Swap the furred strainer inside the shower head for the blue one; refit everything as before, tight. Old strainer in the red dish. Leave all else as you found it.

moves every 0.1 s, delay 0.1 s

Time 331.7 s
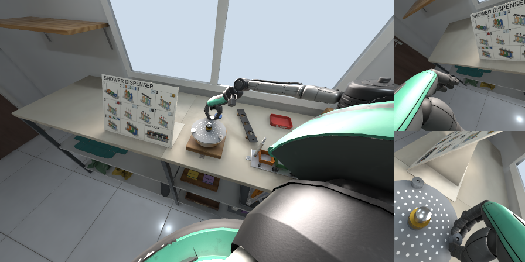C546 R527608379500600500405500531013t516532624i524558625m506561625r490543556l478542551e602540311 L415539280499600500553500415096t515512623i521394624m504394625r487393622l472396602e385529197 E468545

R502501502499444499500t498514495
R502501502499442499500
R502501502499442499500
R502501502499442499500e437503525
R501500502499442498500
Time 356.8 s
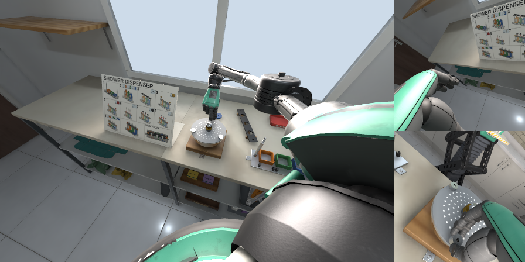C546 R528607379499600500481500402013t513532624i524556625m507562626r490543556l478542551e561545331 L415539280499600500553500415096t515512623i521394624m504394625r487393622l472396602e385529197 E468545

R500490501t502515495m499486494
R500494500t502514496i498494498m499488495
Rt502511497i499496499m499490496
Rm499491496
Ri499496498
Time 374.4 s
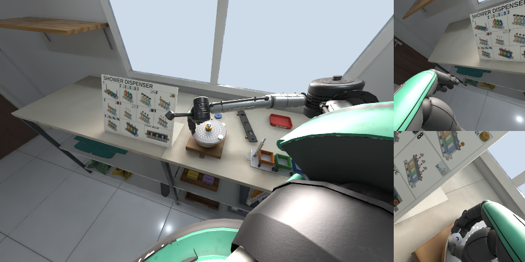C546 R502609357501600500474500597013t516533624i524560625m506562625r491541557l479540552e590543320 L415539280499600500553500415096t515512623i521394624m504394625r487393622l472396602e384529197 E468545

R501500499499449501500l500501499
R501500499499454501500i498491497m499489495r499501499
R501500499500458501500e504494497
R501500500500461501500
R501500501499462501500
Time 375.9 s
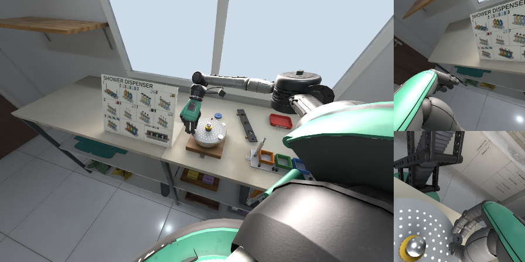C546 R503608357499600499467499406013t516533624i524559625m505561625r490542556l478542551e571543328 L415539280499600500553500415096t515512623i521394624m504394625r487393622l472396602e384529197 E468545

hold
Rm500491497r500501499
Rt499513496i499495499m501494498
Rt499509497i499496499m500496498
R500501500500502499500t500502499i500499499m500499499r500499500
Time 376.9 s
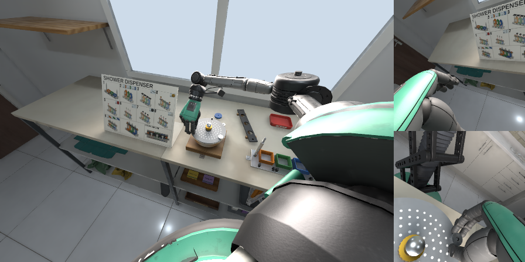C546 R503609357501600500447500415019t516530624i524562625m506564625r490542556l478542551e574543328 L415539280499600500553500415096t515512623i521394624m504394625r487393622l472396602e384529197 E468545

R500500499500556501500m500507500r500499503l500498505
R500499499501556501500i500505500m501504500r500499507l500499504
R500498499501555501500l501498504
R499498499501553502500i500501500r500499504l501499504e533487480
R499499499500547502500r500500502l501499504
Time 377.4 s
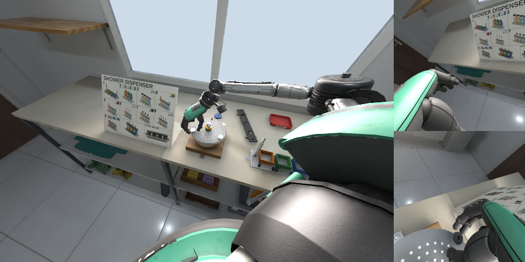C546 R503609357501600500401501485032t515524624i524569625m506570625r490540563l478539556e592541320 L415539280499600500553500415096t515512623i521394624m504394625r487393622l472396602e384529197 E468545

R499499499500542502500r500500502l500500502
R499500499500539501500r500500502l500500501
R498499499500538500500l500500501
R498499499500540500500
R499499500500544500500
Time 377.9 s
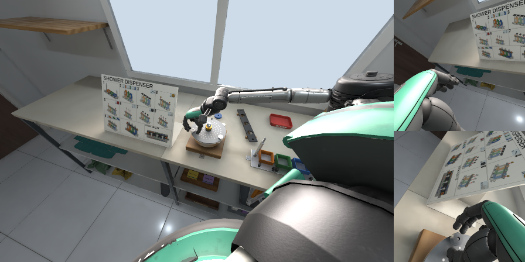C546 R502609356500600500416501554032t515523624i524570625m506570625r490540566l478539559e599537314 L415539280499600500553500415096t515512623i521394624m504394625r487393622l472396602e384529197 E468545

R499500501500549500500
R499500502501553500500
R499500502501556500500
R499499502501557500500
R499500501500557499500
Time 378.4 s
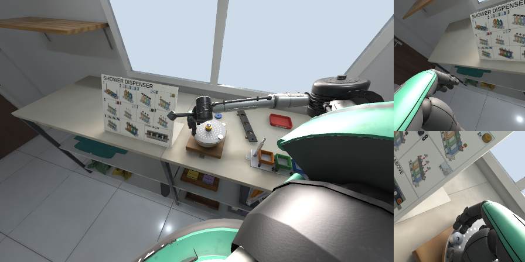C546 R502609357499600500488500599032t515523624i524570625m506570625r490540566l478539560e591542320 L415539280499600500553500415096t515512623i521394624m504394625r487393622l472396602e384529197 E468545

R500500501500557499500e450513520
R500500501500557499500
R500499502500557499500
R501501500499547499500e462508507
R501500499499526499500
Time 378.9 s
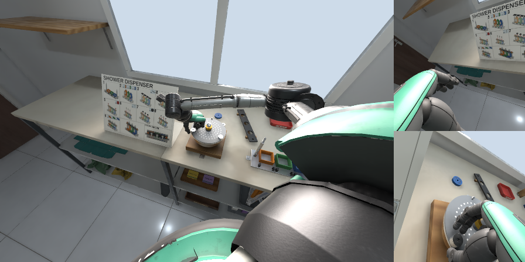C546 R502608357499600501575500566032t515523624i524570625m506570625r490540566l478539560e569549328 L415539280499600500553500415096t515512623i521394624m504394625r487393622l472396602e384529197 E468545

R501499499499509499500
R501500499
hold
Rt500502500i500498500m500498500
Rt500505500i500495500m500495500
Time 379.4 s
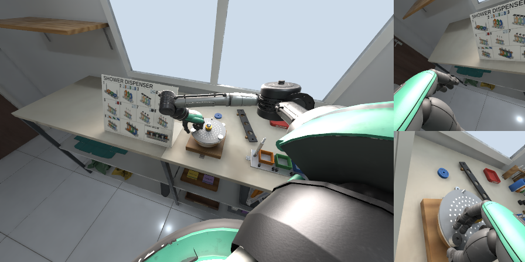C546 R502609357500600500584500554032t515523624i524570625m506570625r490540566l478539560e563550329 L415539280499600500553500415096t515512623i521394624m504394625r487393622l472396602e384529197 E468545

hold
Rt499505500i500495500m500495500
Rt499504500i500495500m500495500
Rt500504500i500495500m500495500
Rt500504500i500495500m500495500
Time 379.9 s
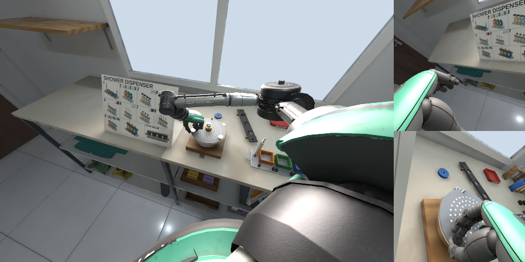C546 R502609357500600500584500554018t515530624i524562625m506563625r490540566l478539560e563550329 L415539280499600500553500415096t515512623i521394624m504394625r487393622l472396602e384529197 E468545

Rt500499500i500495500m500501500
Rt500504499i499498500m500498499
Rt501512496i499496498m499494497r500501498l501501498
Rt501516495i498494497m499492497r500500497
Rr500500497l501501497
R500500500500499500500m500492497r500500497
R500500499500492500500t501513496r500500497l500500498
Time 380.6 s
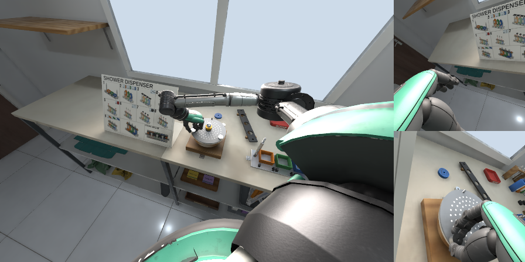C546 R502609357500600500584500554014t515532624i523560625m506562625r490540563l479540557e563550329 L415539280499600500553500415096t515512623i521394624m504394625r487393622l472396602e384529197 E468545

R500499499500483500500r500500497l500500498
R500499499500468500500
R500500499500453500500t500513496i499493498r500501497l500501498
R500500499500445500500l500501498e546484489
R501499498500443500500t500514496r500501498l500501498
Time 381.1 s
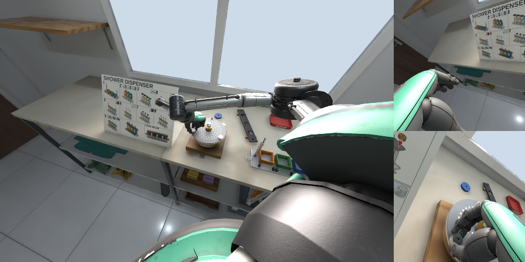C546 R502609357500600500546500589014t516532624i523560625m506561625r490541559l478541554e572547327 L415539280499600500553500415096t515512623i521394624m504394625r487393622l472396602e384529197 E468545

R501500498500443500500t500516495i499492498m500492497r500501498l500501498
R501500499500443501500t500518494i499491497m500490496
R501500499499444501500t500519494i499490497r499501499
R501500498499446500500r499501499
R501500499500450500500
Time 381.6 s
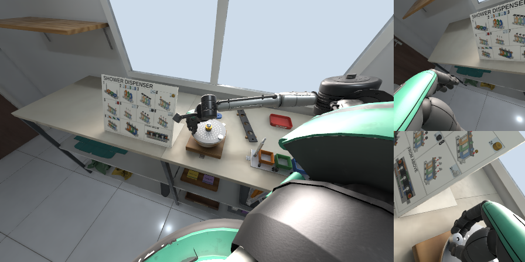C546 R502609357501600500452500588013t515533624i524559625m507562625r490542556l478542551e594540318 L415539280499600500553500415096t515512623i521394624m504394625r487393622l472396602e384529197 E468545

R501500500500456501500
R502500500499460501500
R501500501499462501500e499494502
R501500501500461500500
R501500501500460500500
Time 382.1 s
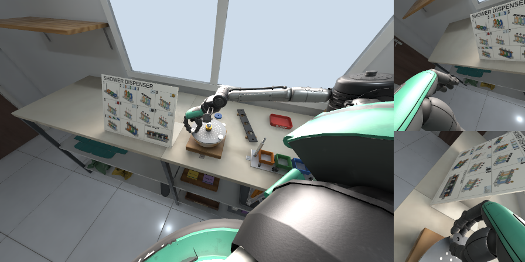C546 R503608356500600500403500525013t515533624i525559625m507562625r490542556l478542551e598537315 L415539280499600500553500415096t515512623i521394624m504394625r487393622l472396602e384529197 E468545

R501501501500458500500
R501501501500453499500
R501501501500447499500
R501501501499443499500
R501501501499442499500
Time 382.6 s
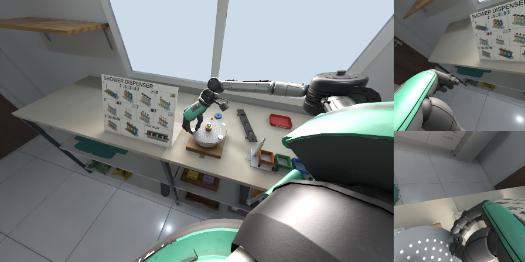C546 R503608357500600501412500453013t515533624i525559625m507562625r490542556l478542551e589540321 L415539280499600500553500415096t515512623i521394624m504394625r487393622l472396602e384529197 E468545

R500500501499442499500e448505520
R500500501499445498500
R500500500500462498500
R500500500
R500500500500496499500
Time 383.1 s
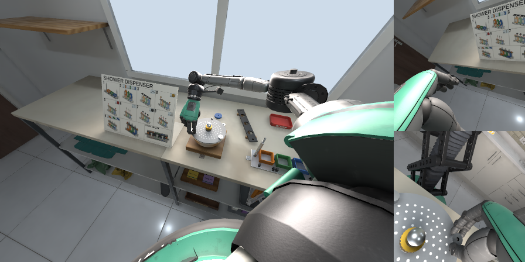C546 R503608357499600500475500403013t515533624i525559625m507562625r490542556l478542551e568543330 L415539280499600500553500415096t515512623i521394624m504394625r487393622l472396602e385529197 E468545

hold
Rt501513496i498494498m499492497r500501500
R500500500500501499500t501507498i499497499m499495498
R500500500500503500500t500501500i500499500m500499500r500499500
R500500500500507500500t500499500i500501500m501501500r500499500
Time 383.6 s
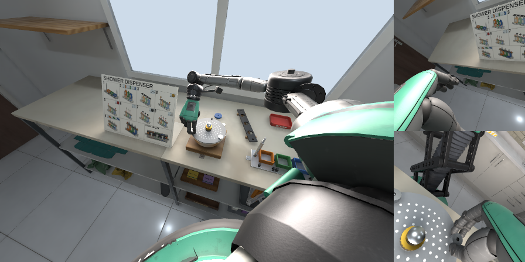C546 R503608357500600500475500403014t515532624i524559626m506562625r490543556l478542551e566543330 L415539280499600500553500415096t515512623i521394624m504394625r487393622l472396602e384529197 E468545

R500501500500513500500t500499500i500501500m501502500
R500501500500525500500t500499500i500502500m500502500
R500501500500540500500t500498500i500503500m500503500e536495489
R501499499500551501500t500493500i500509500m500507500r500499502l500499501
R501499499501556501500i499509500m499506500r500499506l501498505
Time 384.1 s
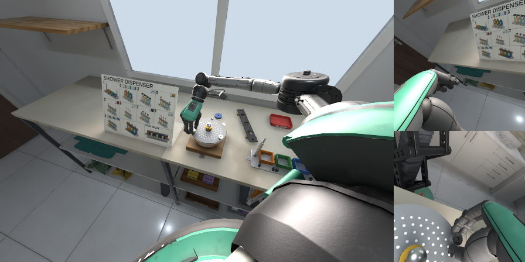C546 R503609357501600500437500422020t515529625i525563626m507566626r490542556l478542551e575543327 L415539280499600500553500415096t515512623i521394624m504394625r487393622l472396602e384529197 E468545

R501499499501556501500m499503500r500499506l500499503
R500499499500554501500r500500503
R499499499500550502500r500500502l501498503
R498499499500545501500r500500502l501498503
R498499499500541501500l501499503
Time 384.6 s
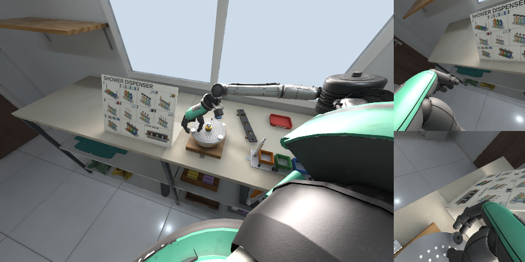C546 R503609357500600500400500504033t515523625i524571626m506570626r490541563l478539556e595539318 L415539280499600500553500415096t515512623i521394624m504394625r487393622l472396602e384529197 E468545

R499499499500539501500r500500502e508493494
R499499499500538501500r500500502l500500501
R499499499500540500500l500500501
R499500500500544500500
R499500501501549500500
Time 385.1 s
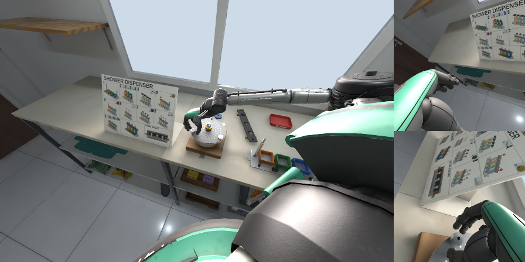C546 R503609356500600499425501567033t515523625i524571626m506570626r490541565l479538559e599537314 L415539281499600500553500415096t515512623i521394624m504394625r487393622l472396602e384529197 E468545

R499500502501553500500
R499499502501556500500
R499500502500557500500
R499500501500558499500
R500500501500558499500e448514520
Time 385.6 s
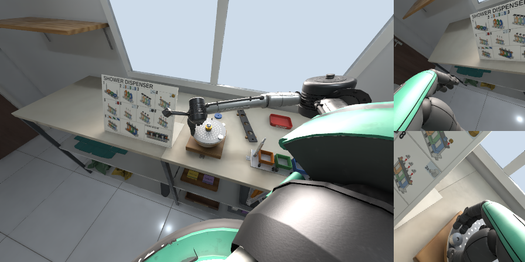C546 R502609357498600500509500600033t515523625i524571626m506570626r490541566l479538559e587542322 L415539280499600500553500415096t515512623i521394624m504394625r487393622l472396602e384529197 E468545

R500500501500557499500
R501500501499557499500
R501500499499545499500e463508507
R500500499499524499500
R500500500499508499500
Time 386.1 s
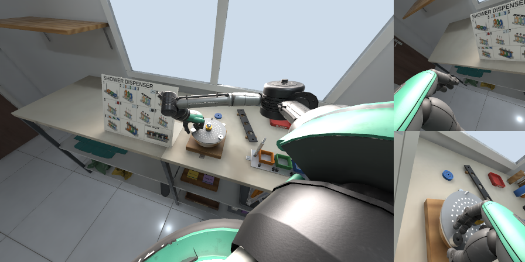C546 R502608357500600501583500556033t515523625i524571626m506570626r490541566l479538559e565549329 L415539280499600500553500415096t515512623i521394624m504394625r487393622l472396602e384529197 E468545

R501500499
hold
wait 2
Rt500506500i500494500m500494500
hold
Rt500506500i500493500m500494500
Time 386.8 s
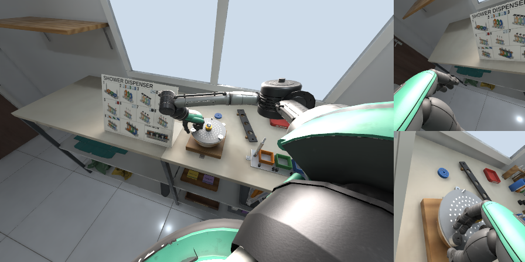C546 R502608357500600500584500554030t515524625i524569626m506569626r490541566l479538559e563549329 L415539280499600500553500415096t515512623i521394624m504394625r487393622l472396602e384529197 E468545

Rt500505500i500493500m500494500
Rt500505500i500493500m500494500
Rt500505499i500493499m500498499
Rt500505498i500497499m500496498
Rt501513496i499494498m500493497r500500498l500501499
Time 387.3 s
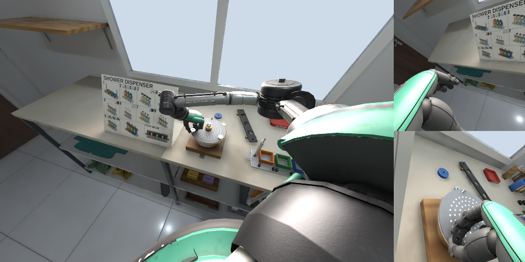C546 R502608357500600500584500554015t515531625i524560626m506562626r490541566l478539559e563549329 L415539280499600500553500415096t515512623i521394624m504394625r487393622l472396602e384529197 E468545

Rt501516495i498493497m499491496r500500497l501501497
hold
R500500500500495500500i498492497r500500497l501501497
R500499500500487500500m500492497r500500497
R500499499500474500500l500500498
R500499499500459500500r500500497l500500498
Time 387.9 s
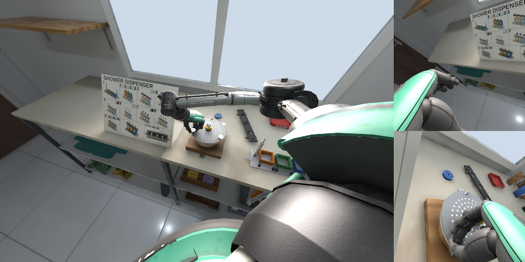C546 R502608357500600500577500564014t515532624i523560625m506561626r490541561l479540555e565548329 L415539280499600500553500415096t515512623i521394624m504394625r487393622l472396602e384529197 E468545

R500499499500448500500e542485491
R500499498500443500500r500501497l500501498
R500499498500443500500t501517494m500491496l500501498
R501499498500443501500t501518494i499491497m500490496
R501500498500443501500t501520493i499489496m499489495r500501499l500501499
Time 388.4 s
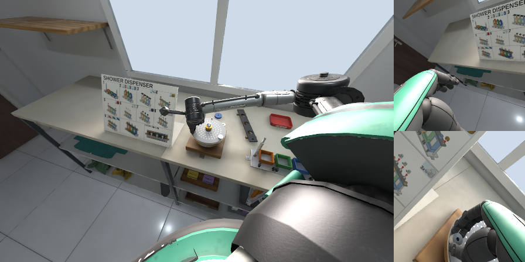C546 R502608357501600500497500600013t515532624i523560625m506561626r490541557l478541552e584542324 L415539280499600500553500415096t515512623i521394624m504394625r487393622l472396602e384529197 E468545

R501499498500444501500
R501500498499448500500r500501499e523489484
R501500500499454501500m500488495
R501499501500458501500
R501499501500461501500i497492498
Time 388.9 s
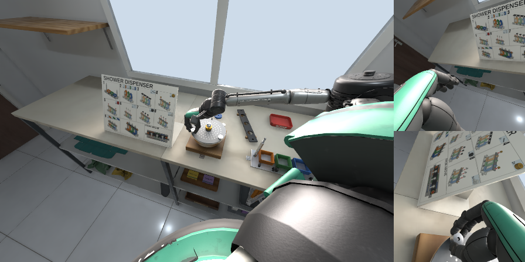C546 R502609356501600500420501560011t515533624i525557625m505562626r490542556l478542551e599537315 L415539280499600500553500415096t515512623i521394624m504394625r487393622l472396602e384529197 E468545

R501499501500462500500
R501499502500461500500
R501500502500459500500
R501500502500455500500
R501500502500449499500e469506520
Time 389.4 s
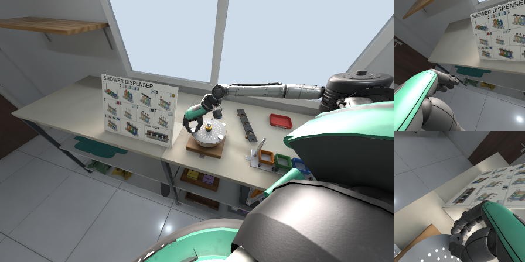C546 R503608356500600500400500495012t516533624i524558626m505561626r490542556l478542551e596538317 L415539280499600500553500415096t515512623i521394624m504394625r487393622l472396602e384529197 E468545

R501500502499445499500
R500500501499443499500
R500500501499442499500e449506521
R500500501500442499500t498519493i498490496
R500499501500454499500
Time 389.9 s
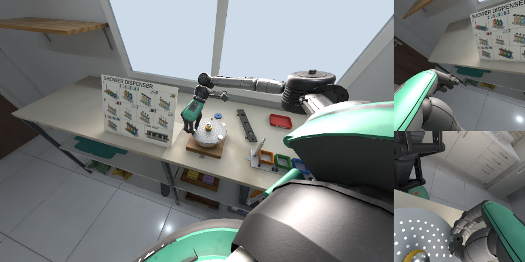C546 R503608357499600500447499415012t516533624i524558626m505561626r490542556l478542551e577542327 L415539280499600500553500415096t515512623i521394624m504394625r487393622l472396602e384529197 E468545

R500499500500475498500
hold
R500499500500499499500
Rt498516495i498493498m500490496
Rt499510497i499496498m500493497
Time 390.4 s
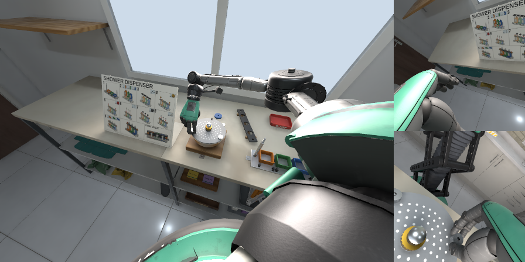C546 R503608357500600500476499403012t515533624i524557625m505561626r490542556l478542551e566542330 L415539280499600500553500415096t515512623i521394624m504394625r487393622l472396602e384529197 E468545

R499500500500501499500t500503499i500499499m500498499
R500500500500504500500t501500500i500501500m500501500
R500500499500511500500t500499500m500501500
R500500499500520500500t500499500i499501500m500502500
R500500499500534500500t500498500i500502500m500502500e530497492
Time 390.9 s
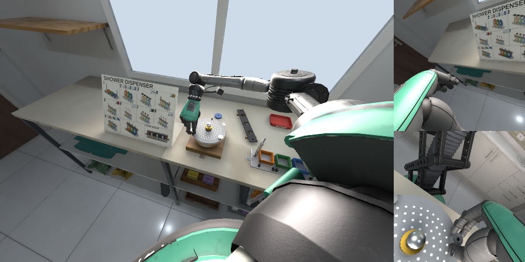C546 R503608357500600500466500406016t515531625i525560626m505563626r490542556l478542551e568542330 L415539281499600500553500415096t515512623i521394624m504394625r487393622l472396602e384529197 E468545

R501500500501547500500t500495500i500507500m500505500r500499501l500499501
R501500500501555501500t500492500i500511500m500507500r500497503l500500503
R501499499500557501500t500494500i499508500m501505500r500498506l500499503e546491479
R500499499500555502500t500497500l501498506
R499499499500552501500r500500503l501499503
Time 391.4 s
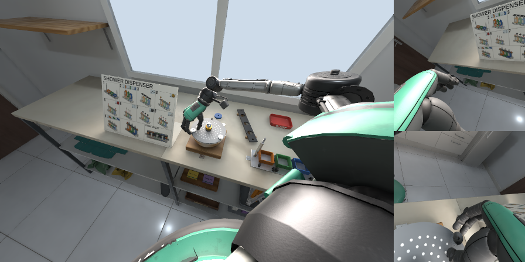C546 R503608357501600500407501463032t515523625i524570626m506570626r490540561l478541554e587540322 L415539280499600500553500415096t515512623i521394624m504394625r487393622l472396602e384529197 E468545

R499500499500547501500r500500502l500500503
R499499499500542501500m500500499r500500502l500500502
R499499499501539501500r500500502
R499499499500538501500r500500502
R499500499500539500500r500500502l500500501
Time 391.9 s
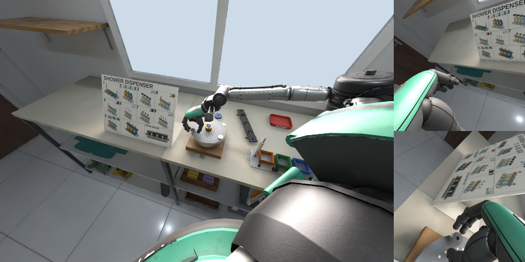C546 R503608356500600500408500538033t515523625i524570626m506570625r490540564l478540559e599537315 L415539280499600500553500415096t515512623i521394624m504394625r487393622l472396602e384529197 E468545

R499500499500543500500
R498499500501547500500l501499501
R498499501501552500500
R499500502500555500500
R499500503500557500500
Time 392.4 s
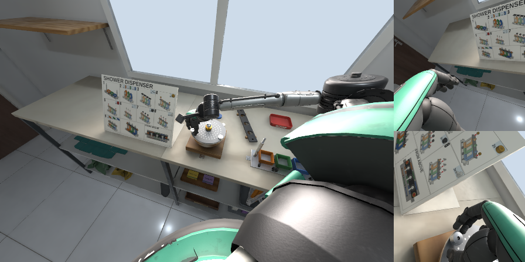C546 R502608356500600500463500593033t515523625i524570626m506570625r490540566l479539560e596539317 L415539280499600500553500415096t515512623i521394624m504394625r487393622l472396602e384529197 E468545

R500500502500557499500e454514523
R500500501500557499500e450509522
R500500501500557499500
R500500501500558499500
R500500500500553499500e457513508
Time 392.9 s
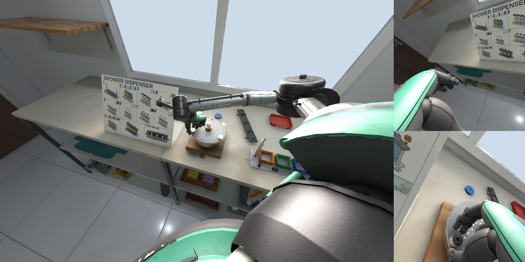C546 R502608357499600501557500582033t515523625i524570626m506570625r490540566l479539560e575545327 L415539280499600500553500415096t515512623i521394624m504394625r487393622l472396602e384529197 E468545

R500500499499533498500
R501499500499513499500
hold
hold
R500500499t500501500i500499500
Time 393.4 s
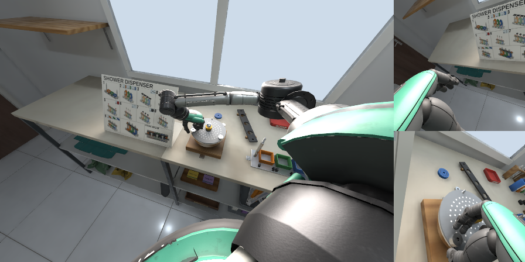C546 R502608357500600500584500554033t515523625i524570626m506570625r490540566l479539560e564549329 L415539280499600500553500415096t515512623i521394624m504394625r487393622l472396602e384529197 E468545

Rt500506500i500494500m500496500
hold
Rt500505500i500494500m500496500
Rt500505500i500494500m500496500
Rt500504500i500494500m500496500
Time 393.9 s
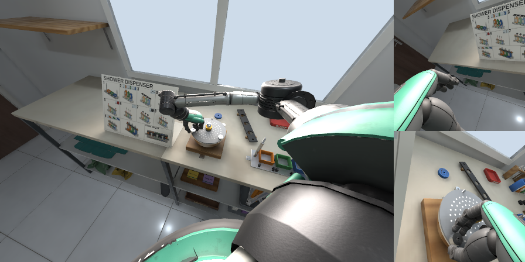C546 R502608357500600500584500554021t515529625i524563626m506566625r490540566l479539560e564549329 L415539280499600500553500415096t515512623i521394624m504394625r487393622l472396602e384529197 E468545

Rt500505500i500494500m500496501
Rt500500499i500499499m500496500
R500500500t500502499i500496499m500499500
Rt500510497i499493498m500497498r500501499l500500499
Rt501518495i498490497m500494497r500500497l500500497
Rt501516495
Rr500500497l501500497
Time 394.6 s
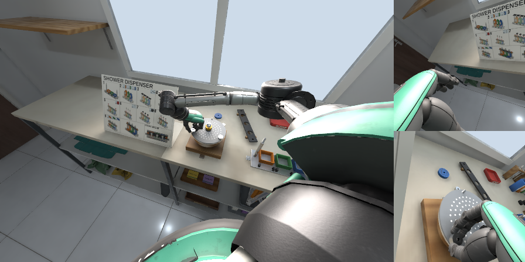C546 R502608357500600500584500554014t516532624i524559626m506562625r491540564l479539558e564549329 L415539280499600500553500415096t515512623i521394624m504394625r487393622l472396602e384529197 E468545

R500499500500495500500r500500497l501501497
R500499499500487500500t501515495i498491497m500493497
R500499499500472500500r500500497l500500498
R500500499500457500500t501516495l500500498
R501499499500447500500r499500497l500500498e543485490
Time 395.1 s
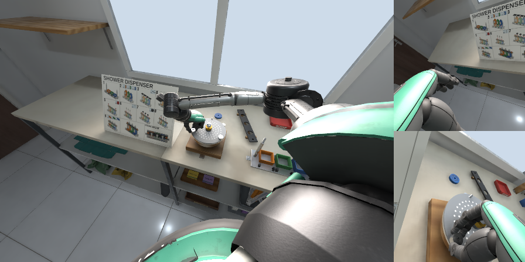C546 R502608357500600500567500574013t516533624i524559626m507562625r491540560l479539554e567547329 L415539280499600500553500415096t515512623i521394624m504394625r487393622l472396602e384529197 E468545

R501499499500443500500t501517495r499501498l500501498
R501499499500443500500t501519494i498490497m499492497
R501499498500443500500t501520493i498489496m499491496r500501499l500501499
R501500499500444500500r500501499l500501499
R502500499500445501500
